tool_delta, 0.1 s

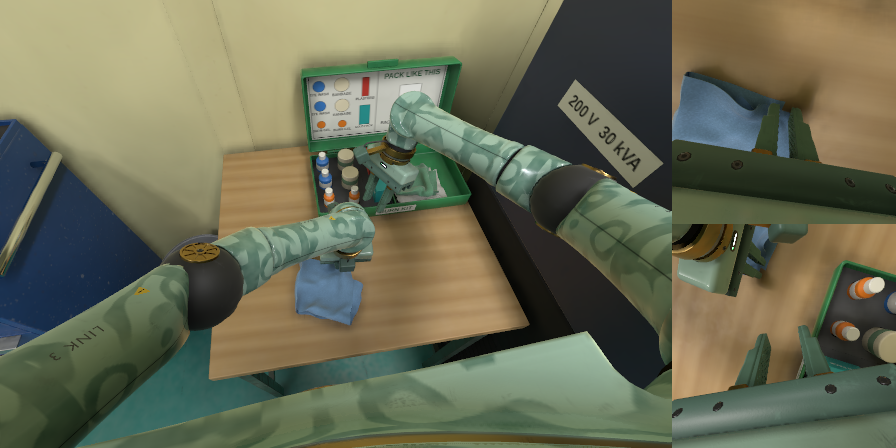R 88 553 434, -24 95 -19, -62 0 78, 33. L 16 673 334, -5 99 14, 100 4 9, 12. Base. Head -11 56. Camera 688, 0 83 56, 100 0 0

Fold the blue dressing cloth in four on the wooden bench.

R500500500 L499498502500500500499 B500500500 E500500
